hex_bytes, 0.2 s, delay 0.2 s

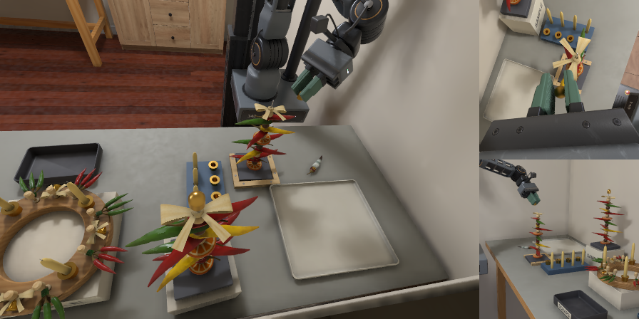R 181 281 433, -57 71 -42, -59 0 81, 17. Base. Camera 1392, 10 78 61, 99 -13 0

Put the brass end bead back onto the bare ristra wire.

87A7F086B8177F27EDEB3800800800
